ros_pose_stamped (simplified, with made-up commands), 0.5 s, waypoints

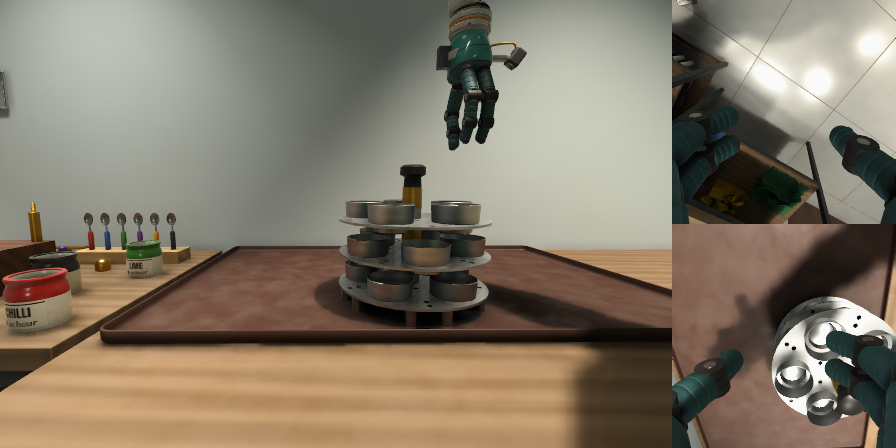R 358 -560 239, 1 2 -100, -68 73 1, 60, tips 0 -39 146, 12 38 147, -12 38 147. L 456 357 176, 0 0 -100, 24 97 0, 66, tips 0 42 145, 12 -41 147, -12 -40 147. Base. Head -46 7. Camera 158 -66 159, 69 -71 -12, -72 -70 0
right_pose: {position: {x: 0.3577, y: -0.5604, z: 0.2390}, orientation: {x: -0.368, y: 0.930, z: 0.006, w: 0.006}}
right_gripper: {position: 0.0597}
right_thumb: {thumb_x: 0.0000, thumb_y: -0.0388, thumb_z: 0.1456}
right_index: {index_x: 0.0115, index_y: 0.0379, index_z: 0.1467}
right_middle: {middle_x: -0.0115, middle_y: 0.0382, middle_z: 0.1470}
left_pose: {position: {x: 0.4558, y: 0.3574, z: 0.1760}, orientation: {x: -0.120, y: -0.993, z: 0.002, w: 0.001}}
left_gripper: {position: 0.0657}
left_thumb: {thumb_x: 0.0000, thumb_y: 0.0423, thumb_z: 0.1452}
left_index: {index_x: 0.0115, index_y: -0.0405, index_z: 0.1465}
left_middle: {middle_x: -0.0115, middle_y: -0.0404, middle_z: 0.1467}
base: {forward: 0.0000, left: 0.0000, turn_left: 0.000}
head: {pan: -0.801, tilt: 0.120}

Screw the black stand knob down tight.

right_pose: {position: {x: 0.3998, y: -0.6687, z: 0.2061}, orientation: {x: -0.380, y: 0.925, z: 0.003, w: 0.004}}
right_gripper: {position: 0.0602}
right_index: {index_x: 0.0115, index_y: 0.0384, index_z: 0.1467}
right_middle: {middle_x: -0.0115, middle_y: 0.0385, middle_z: 0.1471}
left_pose: {position: {x: 0.4559, y: 0.3572, z: 0.1764}, orientation: {x: -0.120, y: -0.993, z: 0.002, w: 0.001}}
left_gripper: {position: 0.0668}
left_thumb: {thumb_x: 0.0000, thumb_y: 0.0425, thumb_z: 0.1451}
left_index: {index_x: 0.0115, index_y: -0.0404, index_z: 0.1464}
left_middle: {middle_x: -0.0115, middle_y: -0.0408, middle_z: 0.1467}
base: {forward: 0.0001, left: 0.0000, turn_left: 0.000}
head: {pan: -0.798, tilt: 0.120}
